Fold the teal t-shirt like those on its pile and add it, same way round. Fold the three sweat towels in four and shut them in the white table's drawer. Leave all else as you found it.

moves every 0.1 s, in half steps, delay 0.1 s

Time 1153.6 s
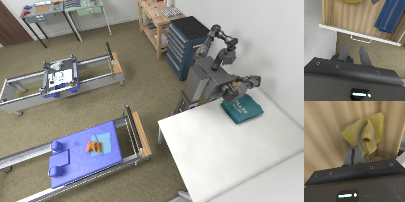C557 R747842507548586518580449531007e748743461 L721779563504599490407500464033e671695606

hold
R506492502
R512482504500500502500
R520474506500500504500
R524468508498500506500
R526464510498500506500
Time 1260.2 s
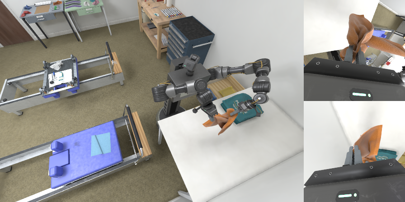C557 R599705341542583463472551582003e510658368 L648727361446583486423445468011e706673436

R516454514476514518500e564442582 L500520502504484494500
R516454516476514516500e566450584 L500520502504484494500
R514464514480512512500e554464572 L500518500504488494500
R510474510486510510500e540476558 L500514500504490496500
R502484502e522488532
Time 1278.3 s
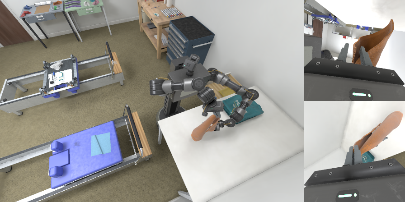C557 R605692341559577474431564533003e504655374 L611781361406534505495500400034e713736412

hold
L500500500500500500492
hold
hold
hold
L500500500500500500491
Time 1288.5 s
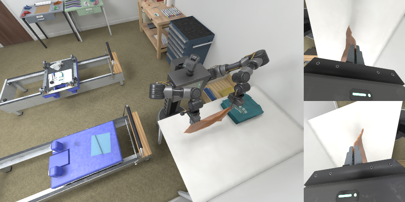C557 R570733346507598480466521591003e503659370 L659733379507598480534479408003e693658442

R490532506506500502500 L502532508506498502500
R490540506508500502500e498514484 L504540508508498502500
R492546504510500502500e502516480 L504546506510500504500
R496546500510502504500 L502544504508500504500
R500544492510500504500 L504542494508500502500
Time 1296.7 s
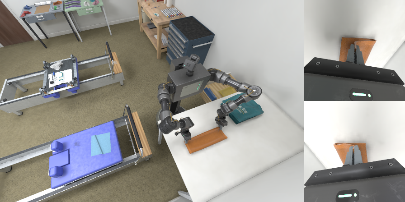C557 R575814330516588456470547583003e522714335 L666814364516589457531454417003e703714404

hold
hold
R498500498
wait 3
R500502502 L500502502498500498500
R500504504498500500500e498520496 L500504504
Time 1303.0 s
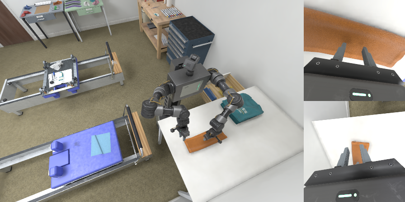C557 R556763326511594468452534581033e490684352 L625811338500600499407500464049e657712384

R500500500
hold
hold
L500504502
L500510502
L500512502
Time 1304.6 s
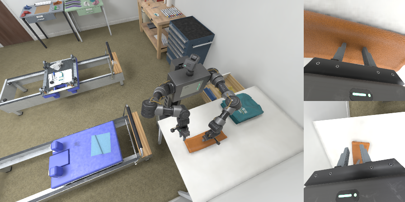C557 R556763326511594468452534581033e490683352 L624818338500600500406500466049e657719383

L500500500
hold
hold
hold
hold
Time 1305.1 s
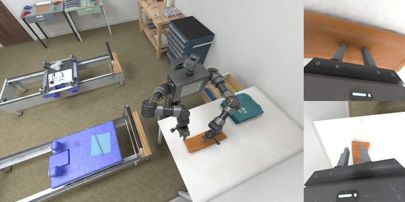C557 R556763326511594468452534581033e490683352 L624819338500600500406500466049e657719383

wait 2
L500502500
L500504500
L500506500
L500504500500500500493
L500504500
L500506500
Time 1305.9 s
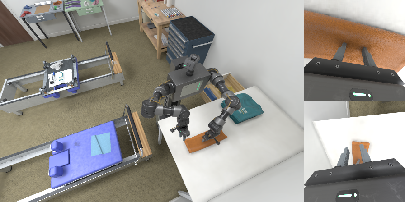C557 R556763326511594468452534581033e490683352 L624819338500600500406500466042e657719383

hold
L500506500500500500494
hold
L500506502500500500494
hold
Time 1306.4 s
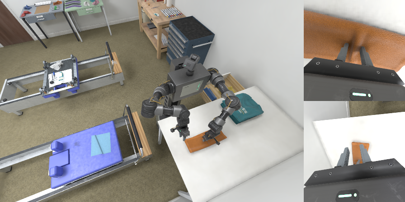C557 R556763326511594468452534581033e490683352 L624819338500600500406500466031e657719382

L502508500500500500494
hold
L502506500500500500493
hold
L500508500502500500494
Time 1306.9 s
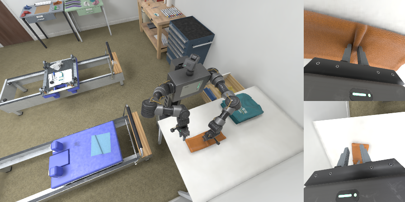C557 R556763326511594468452534581033e490683352 L624819338500600499406500466019e657719383

hold
L502506502500500500494
hold
L502506502500500500495
L502508502500500500495
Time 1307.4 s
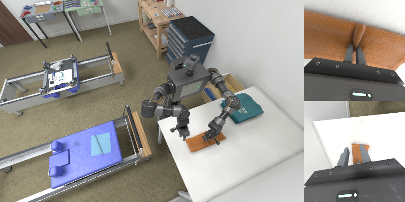C557 R556763326511594468452534581033e490683352 L624819338500600500406500466009e657719383

hold
L502506502
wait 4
L502500500
L502490500
L502476500
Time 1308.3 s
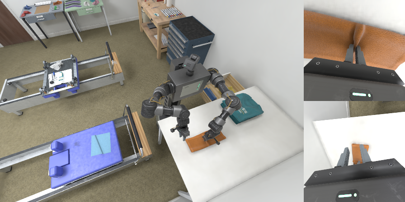C557 R556763326511594468452534581033e490683352 L624818338500600499406500466008e657719383

L502464500
L502458500502498500500
L500458500
L500458500
L502458500
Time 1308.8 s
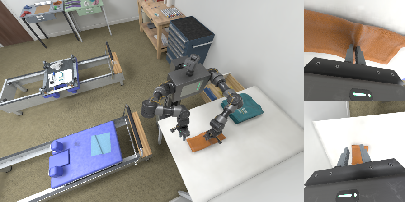C557 R556763326511594468452534581033e490683352 L624809338500600500406500465008e658713384

L502458500
L500460500
L500460500
L500458500
L500458500
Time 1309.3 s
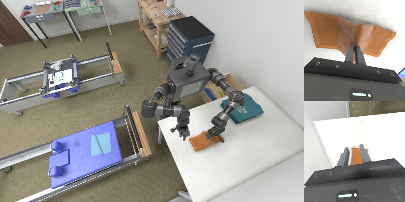C557 R556763326511594468452534581033e490683352 L625798338500600500406500465008e658706385

L500458502
L500458502
L500460500
L500460500
L500460502
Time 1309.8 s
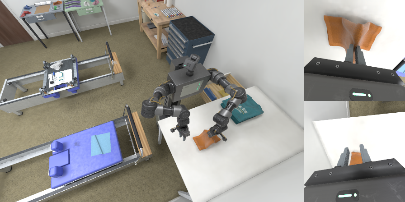C557 R556763326511594468452534581033e490683352 L625788338500600500406500465008e658699388

L502458500
L502458500
L500458500
L500458502
L500460502
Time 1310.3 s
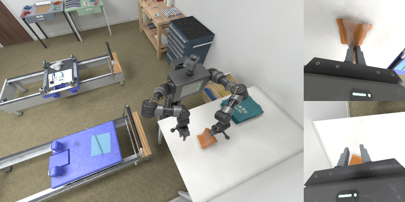C557 R556763326511594468452534581033e490683352 L625777338500600500406500465008e657692390

L500460502
L500458500
L500458500e484468514
L500468502e488476510
L500476502
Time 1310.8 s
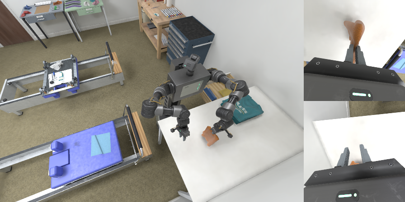C557 R556763326511594468452534581033e490683352 L625766338500600500406500465008e655685393

hold
L502496500
hold
hold
hold
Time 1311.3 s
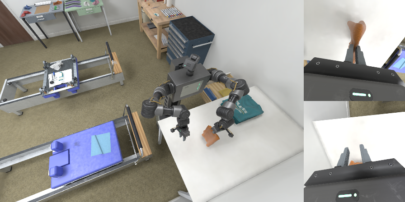C557 R556763326511594468452534581033e490683352 L625764339500600500406500465008e654684394

hold
hold
hold
hold
hold
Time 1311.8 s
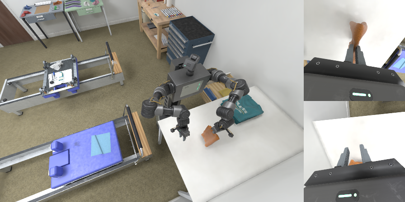C557 R556763326511594468452534581033e490683352 L625764339500600500406500465008e654684394

hold
hold
hold
hold
hold
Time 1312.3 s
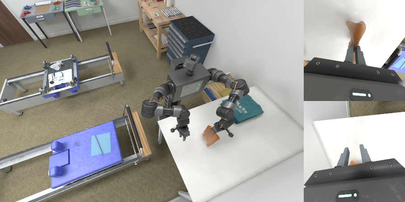C557 R556763326511594468452534581033e490683352 L625764339500600500406500465008e654684394

hold
hold
hold
hold
hold
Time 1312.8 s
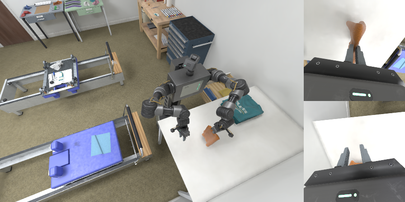C557 R556763326511594468452534581033e490683352 L625764339500600500406500465008e654684394

hold
hold
hold
hold
hold
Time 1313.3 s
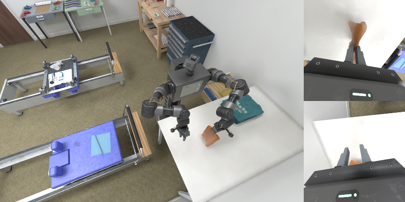C557 R556763326511594468452534581033e490683352 L625764339500600500406500465008e654684394

hold
hold
hold
hold
hold
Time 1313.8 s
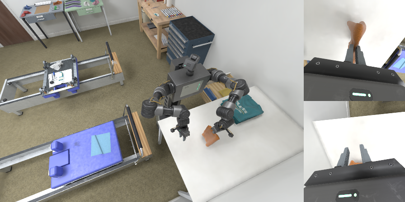C557 R556763326511594468452534581033e490683352 L625764339500600500406500465008e654684394

hold
hold
L502494502500506500500
L506488504500512500500
L510480504500520500500
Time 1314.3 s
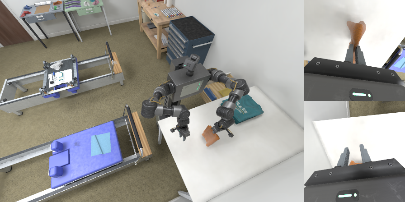C557 R556763326511594468452534581033e490683352 L625763339500600500405500468008e654683394

L514474506500526500500
L514472506500528500500
L514474506500528500500
L514476506500530500500
L514476506500530500500
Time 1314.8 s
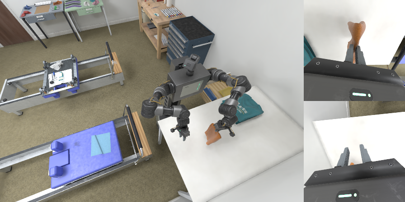C557 R556763326511594468452534581033e490683352 L628757340500600500400500490008e655678397

L516478506500528500500
L516478506500528500500
L514480506500530500500
L514482506500528500500
L514484506500528500500
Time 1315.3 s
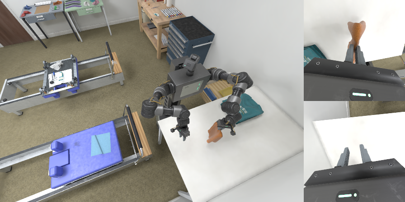C557 R556763326511594468452534581033e490683352 L632752342500600500401500517008e656673401

L514484506500528500500
L516486506500530500500
L516488506500530500500
L514490506500528500500
L516490506500528500500
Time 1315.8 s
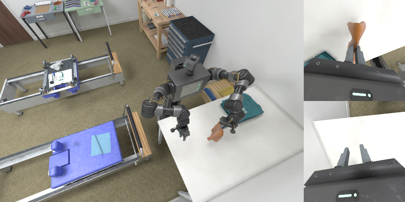C557 R556763326511594468452534581033e490683352 L636748343500600500409500541008e657670405

L514490506500530500500
L516490506500530500500
L516490506500528500500
L516490506500528500500
L516492506500530500500
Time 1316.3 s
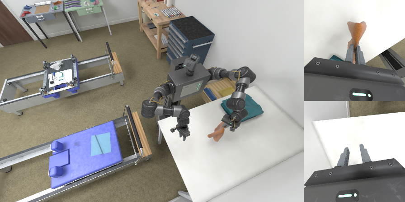C557 R556763326511594468452534581033e490683352 L640746345500600500422500563008e659666408

L514492506500530500500
L514492506500528500500
L516492506500528500500e510496506
L516494506500528500500e512498504
L516496504500530500500e512500504
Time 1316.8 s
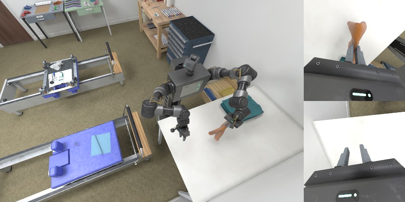C557 R556763326511594468452534581033e490683352 L644744346500600500441500581007e660664410

L516496504500530500500e512500504
L514496506500528500500e510500504
L512498506500522500500e508498504
L510500504500516500500e508500502
L506498502500510500500e504500500
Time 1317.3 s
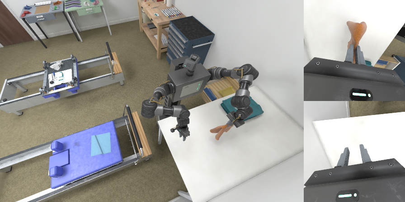C557 R556763326511594468452534581033e490683352 L648743347500600500461500592007e663664412

hold
hold
L498500500
hold
B500500502
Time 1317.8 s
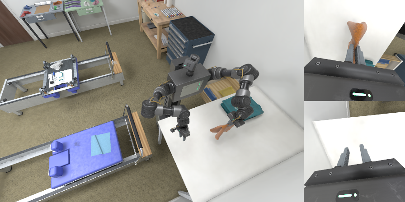C557 R556763326511594468452534581033e490683352 L648743347500600500464500593007e664664412

B500500507
B500500517
B500500527
R504498500 L504500502 B500500536
B500500544
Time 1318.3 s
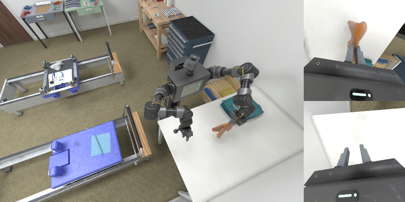C557 R564763325513594468448534578033e495683349 L654743351501600500459500591007e666664415

R504500502 L504498502 B500500553
R502500502 B500500560
L502500502500498500500 B500500566
L502500502 B500500572
B500500578
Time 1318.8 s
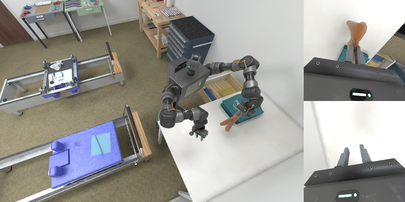C557 R594763325519594472433534566033e520683335 L677744371501600500440500580007e675664434

R502500502 B500500581
B500500584
R502498502 B500500584
B500500584
B500500585
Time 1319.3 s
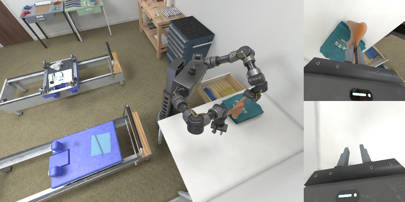C557 R636763338527594479416533543033e561683325 L702744405500600500419500559007e681664465

B500500581
B500500578
B500500575
B500500570
R498500500 B500500563
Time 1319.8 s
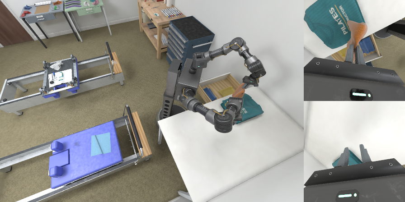C557 R671763361532594487407533517033e604683327 L715743444500600500406500534007e677664496

B500500556
R498500498 B500500550
R498500498 B500500541
L498498498 B500500532
R498500498 B500500523
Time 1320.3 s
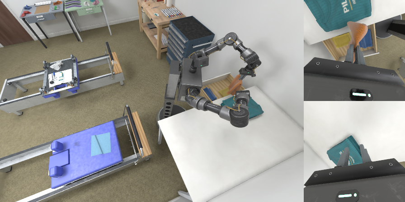C557 R689763380533594493406533500033e631683335 L717743470500600500401500516007e670664515

B500500513
R498500496 L500500496 B501500507
B508500512
L500500498 B519501526
R506502504 L506502504 B531501542
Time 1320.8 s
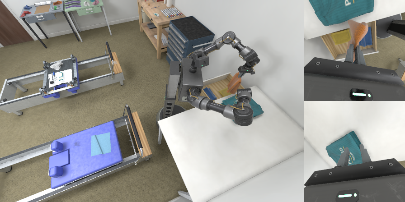C557 R695763385534594495406534495033e639684338 L717743477501600501401501510007e668664520

B541502553
B549503563
R504500504 L502502504 B553504571
B555504573
B554504570
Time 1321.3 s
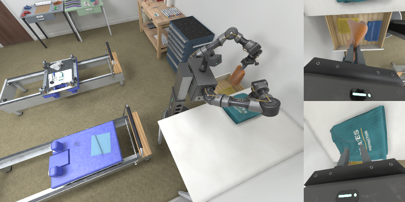C557 R735763414534594503409533474033e687683354 L736744508500600501401500488007e677664538

B551503567
B543503558
B535502547
B525501534
R494496494 L494494496 B513501516
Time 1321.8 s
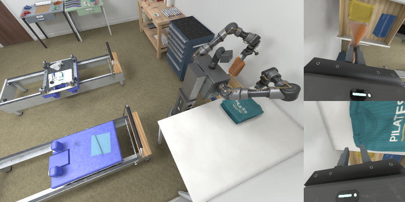C557 R766763450532594510417533455033e734683382 L748744542500600500406500467007e683664559

hold
L496494490
hold
hold
hold
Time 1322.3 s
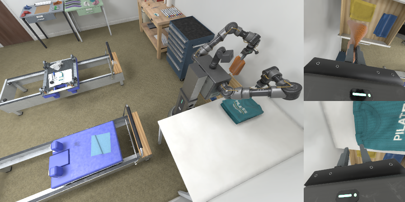C557 R767763451533594511418534454033e740684386 L748743543500600501406500466007e684664561

R500500502
hold
hold
hold
hold
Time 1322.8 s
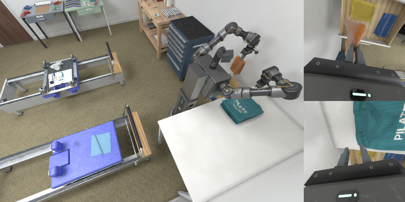C557 R768763452533594511418534454033e740683386 L748743544500600501406500465007e684664561

B500500500
hold
hold
hold
hold
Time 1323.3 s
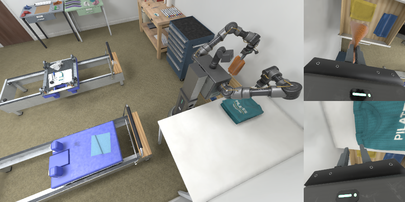C557 R768763452533594511418534454033e740683386 L748743544500600501406500465007e684664561

hold
hold
hold
hold
hold
